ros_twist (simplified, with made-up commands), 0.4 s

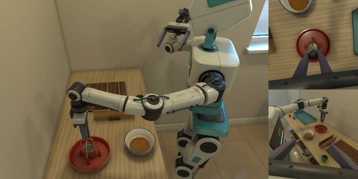R 270 -118 393, 28 82 -50, 92 -38 -10, 128. L 597 437 169, 0 0 -100, -25 97 0, 32. Base. Camera 242 1018 930, 16 -78 -61, -98 -21 0

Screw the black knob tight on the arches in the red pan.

right_twist: {linear: {x: 0.000, y: 0.000, z: 0.000}, angular: {x: 0.00, y: 0.00, z: 0.00}}
right_gripper: {position: 0.128}
left_twist: {linear: {x: 0.000, y: 0.000, z: 0.000}, angular: {x: 0.00, y: 0.00, z: 0.00}}
left_gripper: {position: 0.046}
cmd_vel: {linear: {x: 0.000, y: 0.000}, angular: {z: 0.000}}
